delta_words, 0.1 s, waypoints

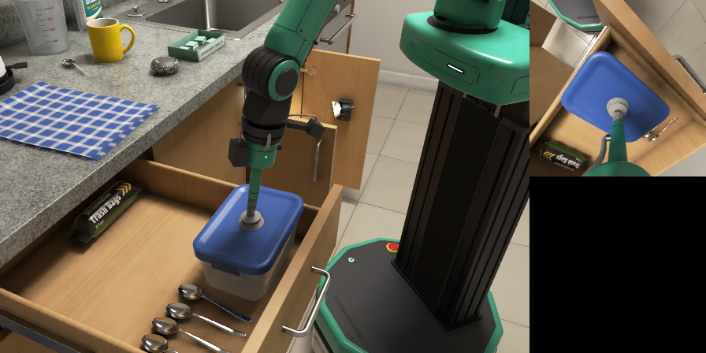R -22 537 611, -12 99 -7, 36 -2 -93, 0. Camera 1378, 1 58 82, 100 -1 0

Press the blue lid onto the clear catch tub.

R right 1 down 10 tipnear 1 tipleft 4
